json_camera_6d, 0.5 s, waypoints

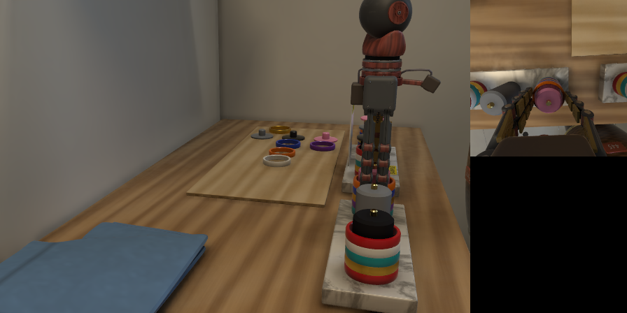R 247 33 865, 1 96 27, 28 -26 92, 71. Base. Camera 372, -1 -96 -27
{"arm": {"position": [0.247, 0.033, 0.865], "rotation": [-0.961, -0.064, 0.269, 0.276, -0.263, 0.924], "gripper": 0.071}, "base": [0.000, 0.000, 0.000]}

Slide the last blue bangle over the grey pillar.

{"arm": {"position": [0.247, 0.035, 0.866], "rotation": [-0.961, -0.063, 0.269, 0.276, -0.266, 0.924], "gripper": 0.084}, "base": [0.000, 0.000, 0.000]}
